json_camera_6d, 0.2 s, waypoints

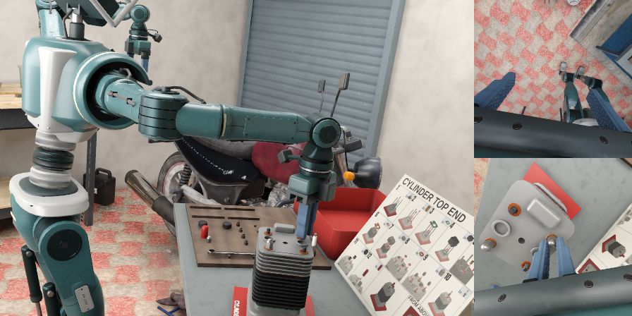R 137 146 1028, -12 96 26, 61 -14 78, 12. L -359 -299 1806, -11 96 26, 56 28 -78, 110. Base. Camera 592, 12 -96 -26
{"right": {"position": [0.137, 0.146, 1.028], "rotation": [-0.782, -0.251, 0.570, 0.612, -0.139, 0.778], "gripper": 0.012}, "left": {"position": [-0.359, -0.299, 1.806], "rotation": [0.819, -0.056, 0.571, 0.562, 0.277, -0.779], "gripper": 0.110}, "base": [0.000, 0.000, 0.000]}

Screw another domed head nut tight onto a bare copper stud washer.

{"right": {"position": [0.138, 0.146, 1.029], "rotation": [-0.773, -0.254, 0.581, 0.624, -0.136, 0.770], "gripper": 0.000}, "left": {"position": [-0.358, -0.300, 1.806], "rotation": [0.819, -0.056, 0.571, 0.562, 0.277, -0.779], "gripper": 0.110}, "base": [0.000, 0.000, 0.000]}
